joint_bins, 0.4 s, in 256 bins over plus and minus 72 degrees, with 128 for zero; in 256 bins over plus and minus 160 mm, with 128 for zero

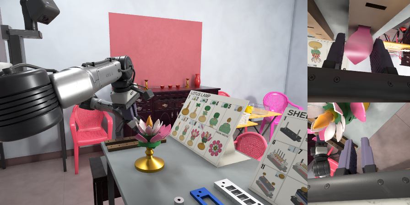R joints 102 65 -88 119 96 -79 -78, 478 -279 1016, 26 23 -94, -69 -64 -35, 12. L joints 70 24 -82 94 35 -78 73, 630 68 826, 63 1 -78, -2 100 0, 45. Torso joints 225. Base. Camera 302 -934 1178, 37 91 -17, 93 -38 0

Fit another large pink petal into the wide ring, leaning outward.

123 103 129 94 146 127 162 46 132 126 129 129 131 125 122 95 128 128 128 128
